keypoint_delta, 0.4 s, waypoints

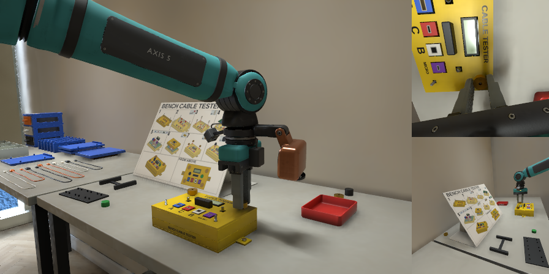R 69 215 611, 0 100 0, 53 0 85, 24. Camera 281, 0 13 99, 100 3 0

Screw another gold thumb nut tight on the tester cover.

R500500500488500537512500464
